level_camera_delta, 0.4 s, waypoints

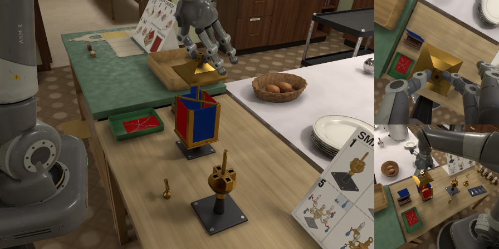R 46 341 872, 15 97 19, 76 1 -64, 19, tips 0 -22 175, 30 98 175, 0 20 177, -30 99 175. Camera 1456, 1 56 83, 100 -2 0

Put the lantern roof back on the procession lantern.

R498539501500503499485t500528486i500500500m500457476r500500500
